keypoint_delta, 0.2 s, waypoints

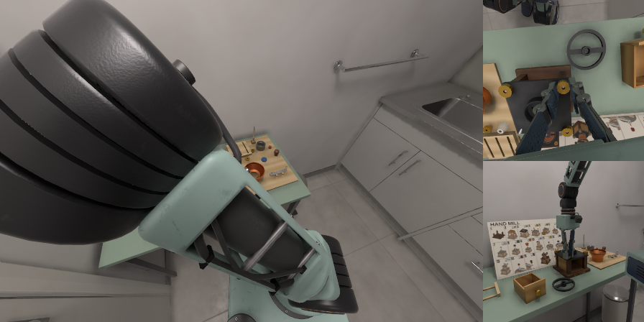R -162 571 325, 0 100 0, -87 0 -50, 22. Base. Camera 690, 0 77 64, 100 0 0

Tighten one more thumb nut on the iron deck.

R500500499512500507488500493 B500500500
